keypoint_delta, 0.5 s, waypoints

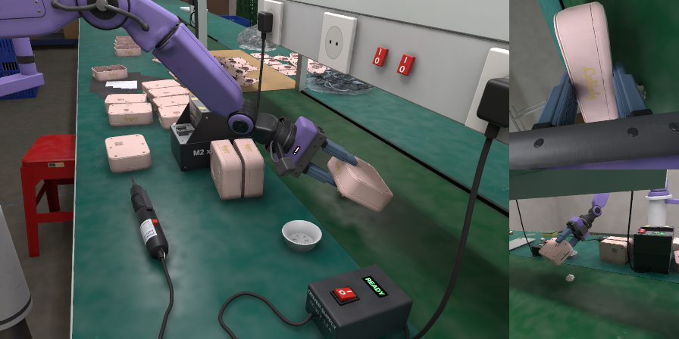R 180 331 626, 88 47 3, -47 88 -3, 42. Camera 441, 2 47 88, 100 -4 0

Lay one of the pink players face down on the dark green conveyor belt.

R553558504500491496509486498
